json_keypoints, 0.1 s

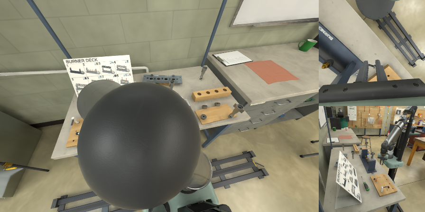R 305 280 102, 0 0 -100, -79 61 0, 17. Base. Camera 5 135 636, 59 -12 -80, -20 -98 0
{"arm": {"points": [304.4, 279.5, 221.8, 319.7, 268.1, 101.9, 290.0, 290.9, 101.8]}, "base": [0.0, 0.0, 0.000]}

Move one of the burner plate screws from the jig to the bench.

{"arm": {"points": [291.5, 292.3, 172.0, 300.6, 287.8, 52.0, 283.3, 297.8, 52.0]}}
